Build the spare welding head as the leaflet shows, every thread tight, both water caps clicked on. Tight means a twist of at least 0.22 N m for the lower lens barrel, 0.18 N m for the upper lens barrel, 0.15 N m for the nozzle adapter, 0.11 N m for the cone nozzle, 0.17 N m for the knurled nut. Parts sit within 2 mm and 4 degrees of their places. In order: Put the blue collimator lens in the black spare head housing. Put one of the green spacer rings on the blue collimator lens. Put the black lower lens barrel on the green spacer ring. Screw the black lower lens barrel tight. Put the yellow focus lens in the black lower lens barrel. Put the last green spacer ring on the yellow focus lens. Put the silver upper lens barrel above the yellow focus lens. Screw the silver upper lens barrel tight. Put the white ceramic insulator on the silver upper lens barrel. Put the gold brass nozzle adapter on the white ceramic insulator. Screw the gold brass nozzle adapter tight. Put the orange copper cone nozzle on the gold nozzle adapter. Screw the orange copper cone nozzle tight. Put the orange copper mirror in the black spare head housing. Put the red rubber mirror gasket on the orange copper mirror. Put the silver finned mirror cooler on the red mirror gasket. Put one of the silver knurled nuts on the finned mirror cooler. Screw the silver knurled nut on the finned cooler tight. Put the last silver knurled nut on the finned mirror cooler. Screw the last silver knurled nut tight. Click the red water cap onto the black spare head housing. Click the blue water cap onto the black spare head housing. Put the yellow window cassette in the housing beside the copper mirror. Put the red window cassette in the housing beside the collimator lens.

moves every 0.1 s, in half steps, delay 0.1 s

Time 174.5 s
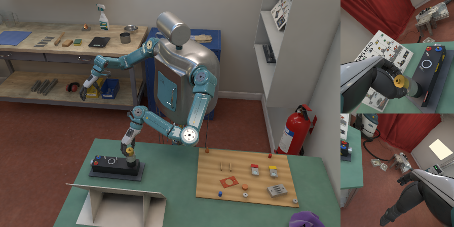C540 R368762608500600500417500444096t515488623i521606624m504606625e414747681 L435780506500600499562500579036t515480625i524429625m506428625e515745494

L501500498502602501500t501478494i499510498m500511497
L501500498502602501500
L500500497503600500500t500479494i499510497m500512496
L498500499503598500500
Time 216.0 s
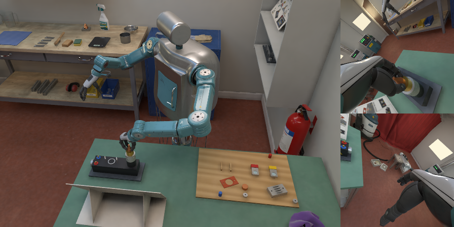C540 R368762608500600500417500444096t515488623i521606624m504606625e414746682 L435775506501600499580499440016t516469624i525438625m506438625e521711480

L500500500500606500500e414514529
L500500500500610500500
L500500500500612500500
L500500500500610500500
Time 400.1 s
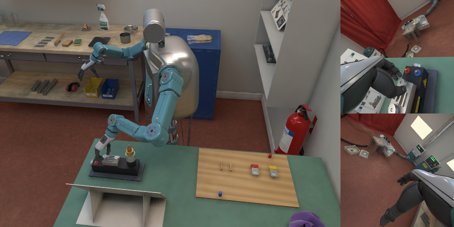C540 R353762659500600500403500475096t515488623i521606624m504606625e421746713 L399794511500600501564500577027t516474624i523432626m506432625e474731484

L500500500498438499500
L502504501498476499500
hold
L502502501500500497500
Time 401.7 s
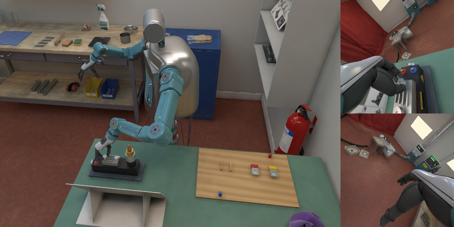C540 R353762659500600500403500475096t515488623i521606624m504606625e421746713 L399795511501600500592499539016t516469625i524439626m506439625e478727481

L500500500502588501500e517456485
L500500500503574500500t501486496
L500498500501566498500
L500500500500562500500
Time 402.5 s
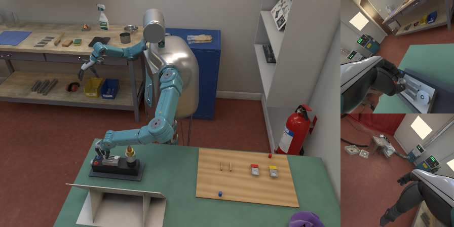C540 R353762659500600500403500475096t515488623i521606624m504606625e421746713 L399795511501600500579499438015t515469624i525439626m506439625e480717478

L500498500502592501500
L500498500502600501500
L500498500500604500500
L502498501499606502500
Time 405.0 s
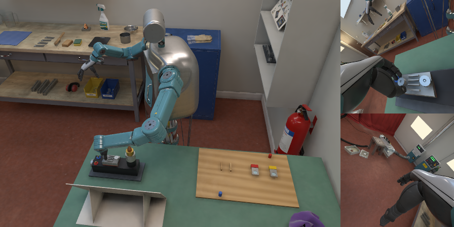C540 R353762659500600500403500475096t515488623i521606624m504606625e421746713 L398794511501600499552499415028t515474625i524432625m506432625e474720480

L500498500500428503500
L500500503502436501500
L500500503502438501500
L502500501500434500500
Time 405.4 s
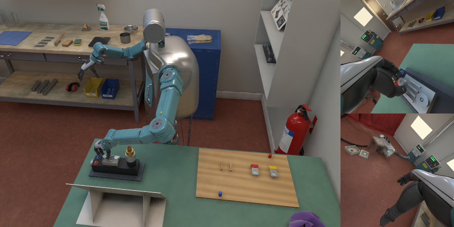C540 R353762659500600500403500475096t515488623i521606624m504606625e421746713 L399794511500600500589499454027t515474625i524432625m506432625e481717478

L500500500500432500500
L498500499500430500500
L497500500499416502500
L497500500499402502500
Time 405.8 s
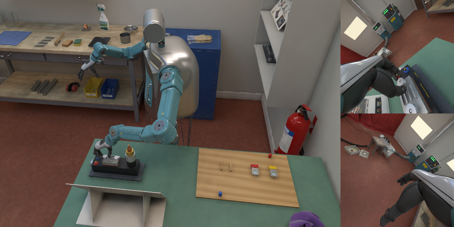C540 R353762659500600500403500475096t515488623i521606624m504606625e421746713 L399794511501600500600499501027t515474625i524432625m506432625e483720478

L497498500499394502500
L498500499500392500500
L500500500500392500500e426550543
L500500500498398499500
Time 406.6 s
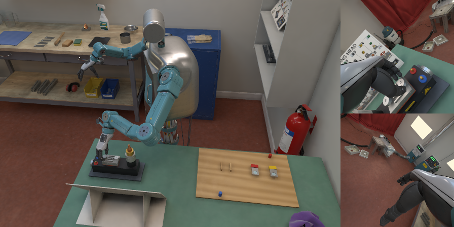C540 R353762659500600500403500475096t515488623i521606624m504606625e421746713 L399794511499600500531500595027t515474625i524432625m506432625e464737490

L499500502500500497500
hold
L500500500
hold
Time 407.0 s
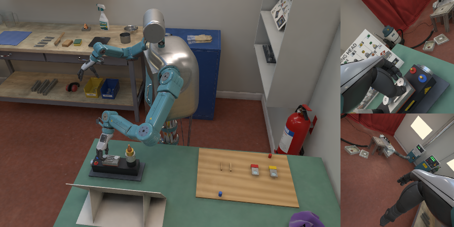C540 R353762659500600500403500475096t515488623i521606624m504606625e421746713 L399794511500600500531500595027t515474625i524432625m506432625e463737491

hold
hold
L500502500
hold
hold
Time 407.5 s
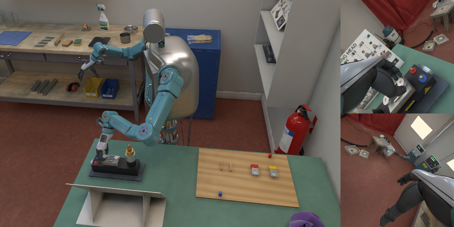C540 R353762659500600500403500475096t515488623i521606624m504606625e421746713 L399795511500600500531500595027t515474625i524432625m506432625e463737491

hold
L500500500500504500500t500494500i500505500m500505500
L500500500500508500500
L500500500500514500500t500494500i500505500m500505500
L500500500500524500500t500500499i500505500m500505500
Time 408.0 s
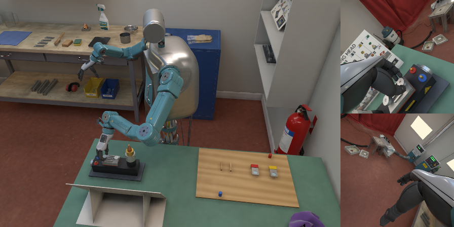C540 R353762659500600500403500475096t515488623i521606624m504606625e421746713 L399795511500600500533500594021t515472625i524436625m506436625e464737490

L498500499500550500500i500505500m500501500
L500500500500578500500t500493498i499502499m500502499
L502500501502596501500t501483496i499504498m500505497e563448458
L502500501502602501500t502476493i498508497m499509496
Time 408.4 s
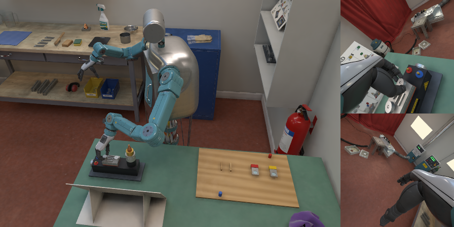C540 R353762659500600500403500475096t515488623i521606624m504606625e421746713 L398795511501600500564500577018t515472624i524439626m506438625e471732485

L500498500502604501500t502476491i498511496m499510495
L500500500503602500500t501477492
L498500499503588500500t501478492m500511495e518458486
L498500499502574501500
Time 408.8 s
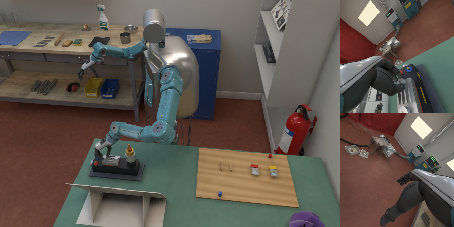C540 R353762659500600500403500475096t515488623i521606624m504606625e421746713 L399795511501600500599499512014t516467624i524438625m505438625e482722479

L498498499500566500500
L498498499500562500500
L498500499500560500500
L498498499499560502500
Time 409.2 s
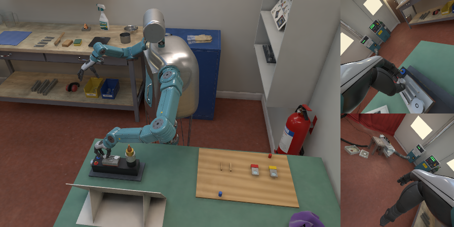C540 R353762659500600500403500475096t515488623i521606624m504606625e421746713 L399795511501600500593499463014t516467624i524439625m506438625e481716478

L498498499500566500500
L497498500500576500500e469532514
L497498500502588501500t500479492
L499498502502596501500
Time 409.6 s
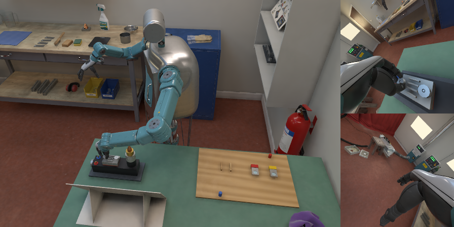C540 R353762659500600500403500475096t515488623i521606624m504606625e421746713 L399795511501600499564499423014t516467624i524438625m506438625e476719479

L499498502500602500500
L499498502498606499500
L499498502498604499500e406506549
L500498503500590497500
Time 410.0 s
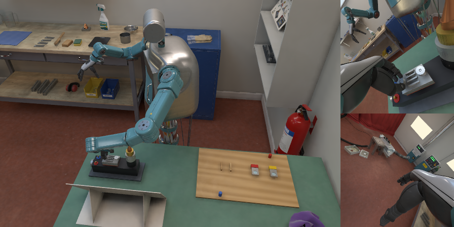C540 R353762659500600500403500475096t515488623i521606624m504606625e421746713 L399795511499600500497500400014t516467624i524438625m506438625e461725486

L500498503500576497500
L500498503498566499500t499479492e449492536
L500498503498556499500
L502498501498534499500
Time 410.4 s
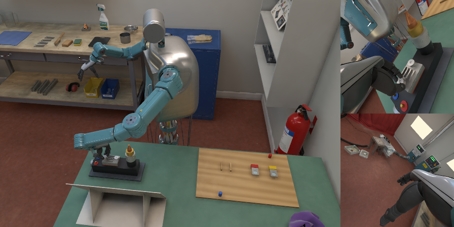C540 R353762659500600500403500475096t515488623i521606624m504606625e421746713 L399795511500600500443500418014t516467624i524438625m506438625e447725495

hold
hold
L502496501498498499500t498484495i499508498m500508497
L502496501500494500500t499495499i500503499m500503499
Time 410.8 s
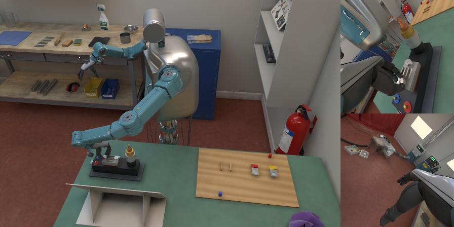C540 R353762659500600500403500475096t515488623i521606624m504606625e421746713 L398795511500600500431500427014t516467624i524438625m506438625e444724497

L502496501500486500500t500501500i500499500m500499500
L502496501500476500500t500501500
L500498500500450500500t500501500i499498500m500498500
L500500500500422500500t500501500i500497500m500497500e556498457
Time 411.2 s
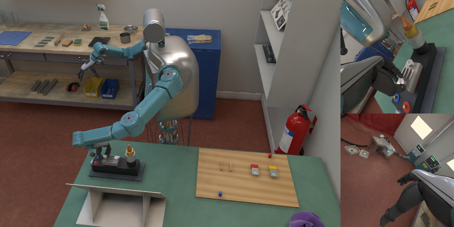C540 R353762659500600500403500475096t515488623i521606624m504606625e421746713 L399794511500600500439500420018t516470624i524437625m506437625e447724496

L501500498501406498500t501503500i500496500m500496500
L503500500501400498500t501503499
L501500498500398500500t501503499
L501500498502406501500t500502500m500499500e581480461
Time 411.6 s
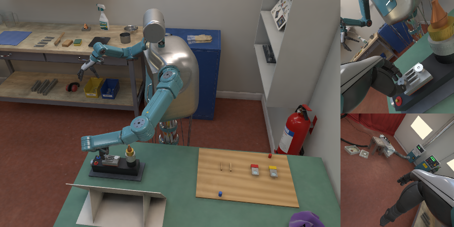C540 R353762659500600500403500475096t515488623i521606624m504606625e421746713 L399794511501600499499499400024t516472624i524433625m506434625e461724486

L500502500502440501500t499501500
L500502500m501499500
L500504500500496500500t499500500
hold
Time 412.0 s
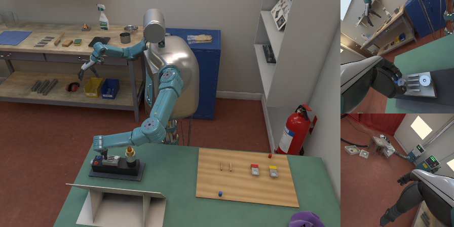C540 R353762659500600500403500475096t515488623i521606624m504606625e421746713 L399794511501600500542500409027t516474624i524433625m506433625e471721481

hold
hold
L500500500500504500500t500498500i500503500m500503500
L500500500500508500500t500496500i500505500m500505500
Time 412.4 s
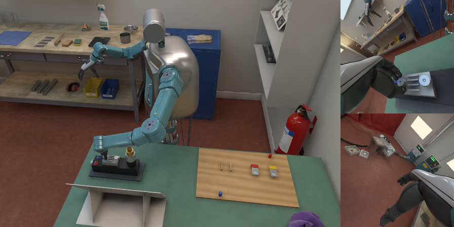C540 R353762659500600500403500475096t515488623i521606624m504606625e421746713 L399795511501600500543500410027t515474624i524433625m507432625e471721481

L500500500500514500500m500505500
L500500500500524500500t500496500i500505500m500505500
L500500500500550500500t500499500i500505500m500505500
L500500500500576500500i500501500m500501500
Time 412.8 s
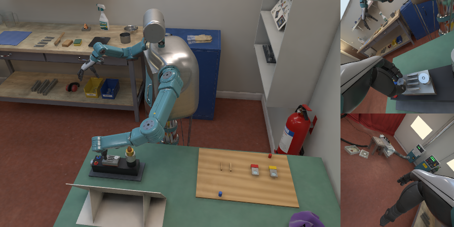C540 R353762659500600500403500475096t515488623i521606624m504606625e421746713 L399795511501600500533500405019t516471624i524437626m507437625e469722482

L500500500500584500500t500492498i499504498m500503498
L501500498500578500500t501483495i498508497m500506496
L501500498500574500500t501485495i498507497e436498539
L500500500498572499500t500484495i498508498m499508497
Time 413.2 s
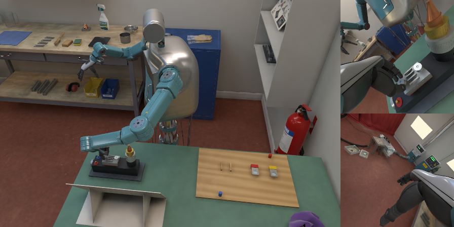C540 R353762659500600500403500475096t515488623i521606624m504606625e421746713 L399795511500600500477500403016t517469624i524439625m507438625e456725489

L499500502498566499500t499483494i499509497m499509497
L500500500500554500500t498481493i499510496m499509496
L500502500500532500500t497482493i499510496
Lt499489496i499507498m500507497
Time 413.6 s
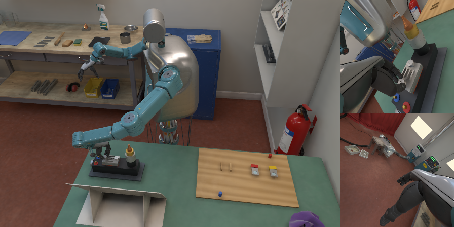C540 R353762659500600500403500475096t515488623i521606624m504606625e421746713 L399794511500600501435501424008t518463622i524441624m506441624e445724497

Lt499488496
Lt499487496i499506499m500508497
Lt499486495
L500506500499496502500t499492497i499502499m500504497
L500504500499492502500t498503500i500494500m501496499
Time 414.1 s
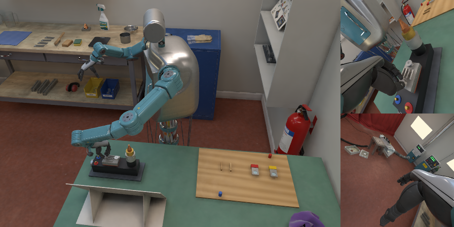C540 R353762659500600500403500475096t515488623i521606624m504606625e421746713 L399794511501600500431501427006t518463623i523444624m505441625e444724498

L498504499500486500500t497510501i501489501m501491500
L498502499500476500500t497512502i501488502m501491501
L500502500499448502500t497513503i501490502
L501504498499420502500t498511502i500497501m500498501e562498452
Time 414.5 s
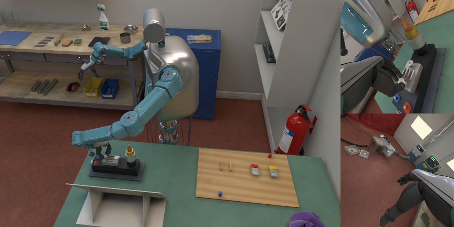C540 R353762659500600500403500475096t515488623i521606624m504606625e421746713 L399794511501600500438500421019t516468623i524435625m506434625e446724496

L501502498502406501500t500502500
L500500500502404501500
L500498500502404501500t501497500i500501500e583486455
L500498500502412501500
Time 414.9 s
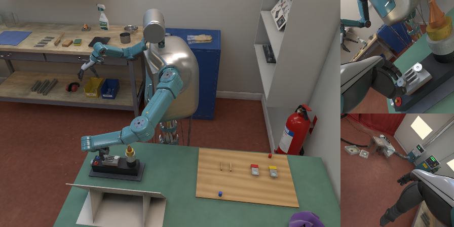C540 R353762659500600500403500475096t515488623i521606624m504606625e421746713 L399794511500600499496499400030t515476624i524431626m506432625e460724486

L500506500502444501500
L500514503502478501500
L499510502502494501500
hold
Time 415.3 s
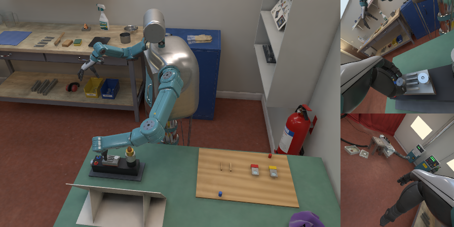C540 R353762659500600500403500475096t515488623i521606624m504606625e421746713 L399796511501600499537499407027t515474625i524432626m506432625e470722482

hold
hold
L500502500500502500500t500495500i500506500m500505500
L500502500500504500500
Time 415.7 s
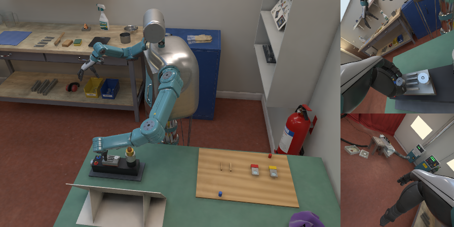C540 R353762659500600500403500475096t515488623i521606624m504606625e421746713 L399796511500600500537500407027t515474625i524432626m506432625e470722482

L500502500500506500500t500495500i500507500m500505500
L500500500500506500500t500500499i500507500m500506500
L500500500500506500500i500502500m500503500
L500500500500506500500t501486496i498507497m500506497
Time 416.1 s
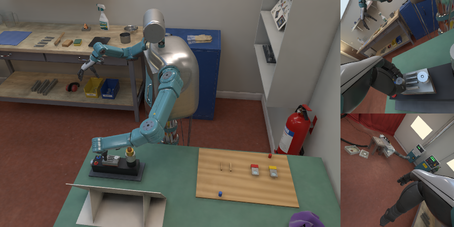C540 R353762659500600500403500475096t515488623i521606624m504606625e421746713 L399796511500600500534500406018t515471625i524438626m506437626e469723482

L501500498500506500500t503472491i497512495m499510495
L501500498500508500500t504463485i497517493m499515492
L500500500500522500500t503466485
L499500502500538500500i497518493m499516492
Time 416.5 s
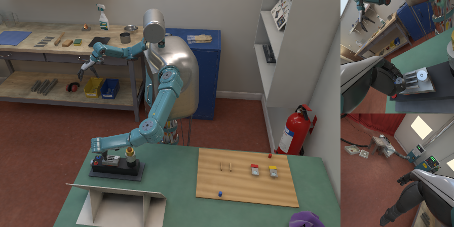C540 R353762659500600500403500475096t515488623i521606624m504606625e421746713 L399796511500600500529500404014t516468624i524439626m506438625e468723483

L499500502500546500500
L499500502500546500500
L499498502500546500500
L498498503500548500500t498469486
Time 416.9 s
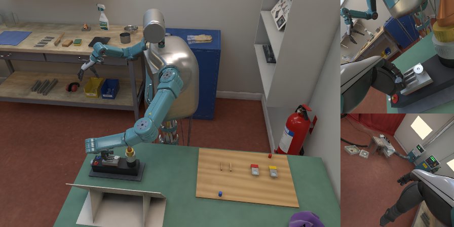C540 R353762659500600500403500475096t515488623i521606624m504606625e421746713 L399797511500600500500500400011t519466624i525440625m504439625e461725486

L498498503500548500500e455496526
L499498502498548499500
L500498503498548499500t492471486i496517493
L500498503500546500500
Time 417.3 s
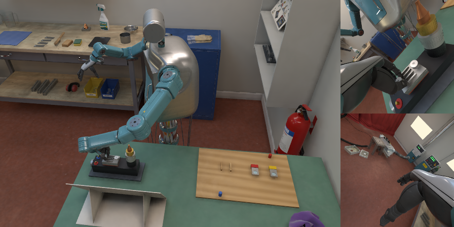C540 R353762659500600500403500475096t515488623i521606624m504606625e421746713 L399797511500600500466501406009t524465623i524440625m503442624e452725492

L500498500500530500500t487471486i497518492m502511494
Lt493469486i497519493m502512494
hold
hold
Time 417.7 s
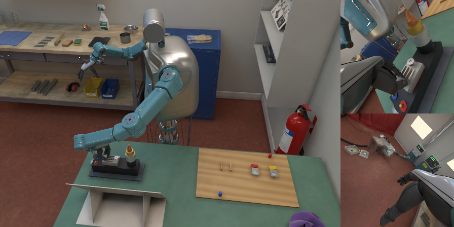C540 R353762659500600500403500475096t515488623i521606624m504606625e421746713 L398796511500600501447501415009t527465623i525439626m505443624e447725495

L501500498500500500500
Lt489472486i496520492m499513493
hold
hold
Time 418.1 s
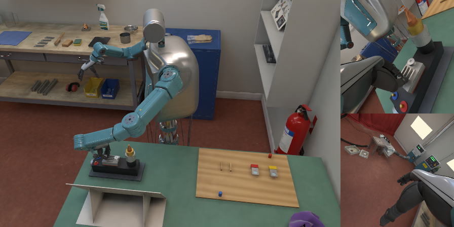C540 R353762659500600500403500475096t515488623i521606624m504606625e421746713 L398797512501600501447501415002t532459622i524441626m505445624e447726496

hold
Lt491475488
L501498496497492500500t492479491i497516494m502508496
L502498494497482500500t490494498i498505497m502499499
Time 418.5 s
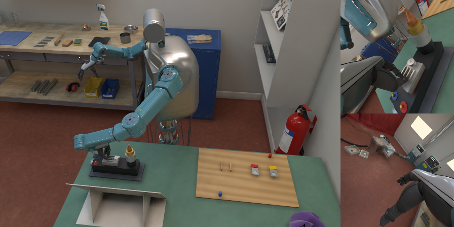C540 R353762659500600500403500475096t515488623i521606624m504606625e421746713 L399797512501600501448501415000t533457621i524442626m503447623e447726496

L502498494497474500500t488512503i500494500m503489502
L502500497497470500500t487517503i500491499m502487501
L501500498500474500500t486518503i500491500m502488501
L500500500500480500500t487514501i500491500m502492500
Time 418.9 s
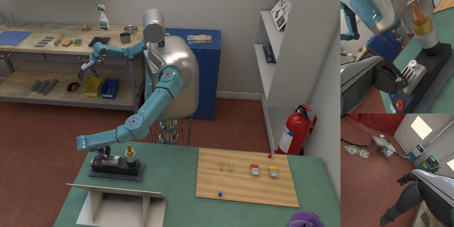C540 R353762659500600500403500475096t515488623i521606624m504606625e421746713 L399796511500600500464500407018t524469624i524438624m506435625e451726492

Lt491505500i500492501m500498500
L500502503500496500500t497499500i500492501m500501500
Li500495501
Li500497501
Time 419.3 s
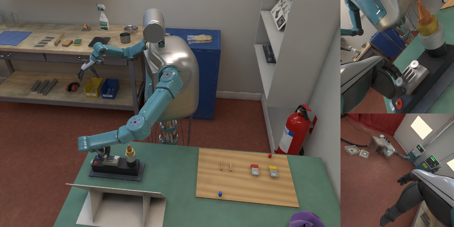C540 R353762659500600500403500475096t515488623i521606624m504606625e421746713 L399796511500600500470500404031t514476624i524430625m507431625e453726491

L500500500500494500500t501498500i500499501m500501500
L500500500500462500500i500501501
L500500500500428500500i500502500
L501500498499412502500i500504499e579486457
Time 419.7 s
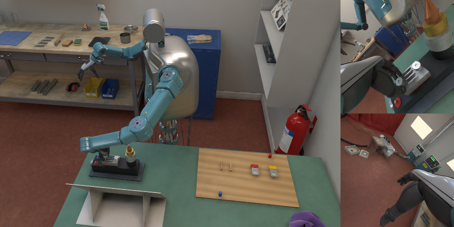C540 R353762659500600500403500475096t515488623i521606624m504606625e421746713 L399797511501600500489500401029t515474625i523428626m507432625e456726489

L501498498500414503500
L500498500502444501500
hold
hold
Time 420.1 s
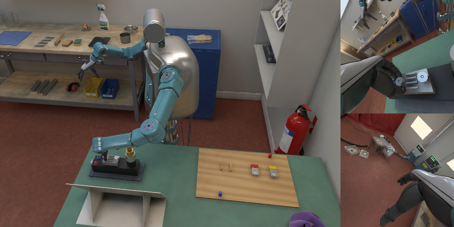C540 R353762659500600500403500475096t515488623i521606624m504606625e421746713 L399796511500600500537499407027t514474624i523432625m507432625e470723482

hold
L502500501500502500500t501497500i500502500m500502500
L500500500500504500500t501495500i500504500m500505500
L500500500500506500500t501495500
L500500500500506500500t500495500i500504500m500505500
